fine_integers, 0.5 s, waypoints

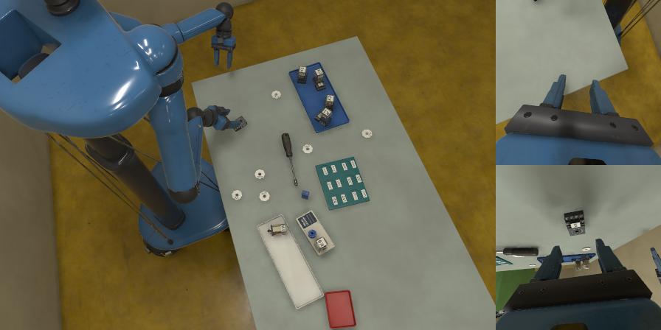R 305 -180 885, 64 -15 -75, 23 97 1, 64. L 492 33 881, -46 -20 -86, -40 92 0, 47. Base. Camera -225 -864 2294, 26 32 -91, 63 -77 -9
30461,-18007,88520,2840,24093,-959,6401,49178,3274,88104,5293,-25676,1471,4680,0,0,0

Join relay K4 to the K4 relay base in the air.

29813,-17754,87321,3258,24227,-1148,6401,49227,3290,88076,5292,-25671,1473,4680,9,8,2
